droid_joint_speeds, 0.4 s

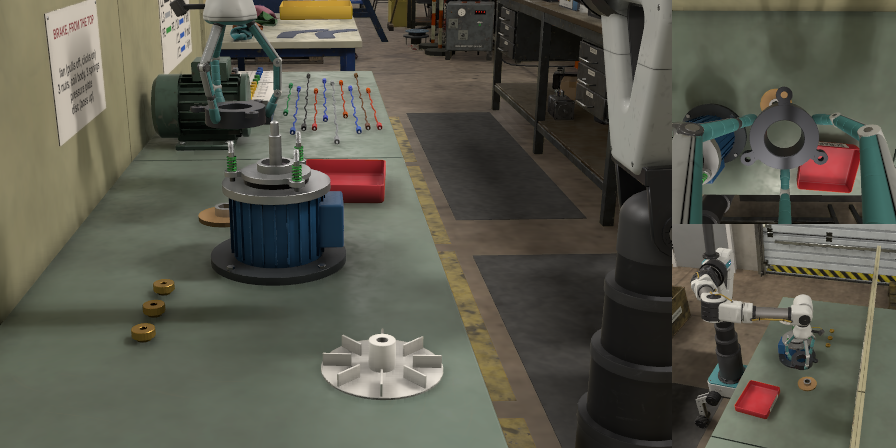R joints 119 59 -121 79 -76 85 -44, 578 -388 179, 0 0 -100, -49 -87 0, 93, tips 0 -52 198, 45 28 199, -45 28 200. Torso joints 329. Base. Camera 429 1027 466, -1 -95 -32, -100 1 -1

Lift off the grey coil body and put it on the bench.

[-0.35, -0.02, 0.02, -0.53, 0.03, -0.21, -0.49, 0.56, 0.000, 0.000, 0.000, 0.000, 0.000, 0.000, 0.000, 0.000, 0.000, 0.000, 0.000, 0.000, 0.000]
